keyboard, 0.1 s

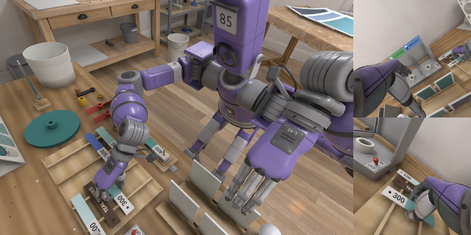R -159 612 263, -1 100 -1, -70 -2 -72, 26, tips 15 26 124, 24 67 126, 6 67 125, -10 41 64. L 163 333 179, 0 100 0, 69 0 72, 96, tips 15 12 123, 21 -106 124, 4 -106 125, -13 -107 122. Base. Camera 632, 5 71 71, 100 -7 0

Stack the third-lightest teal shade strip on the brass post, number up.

R> x16 index 0 -1 1 middle 0 -2 -1 ring 0 1 -2
